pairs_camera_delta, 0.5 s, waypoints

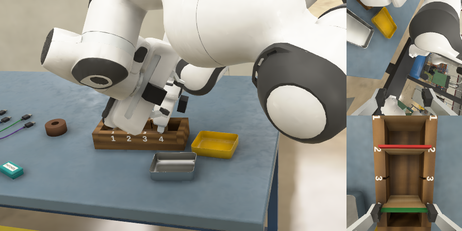R -25 13 1299, -18 85 49, 18 -46 87, 69. L -6 -38 984, 78 30 55, 45 -88 -16, 57. Camera 665, -10 -89 -45

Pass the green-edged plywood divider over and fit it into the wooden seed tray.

R: position x=+0 y=+1 z=+0 grip=+11 | L: position x=+0 y=+0 z=+0
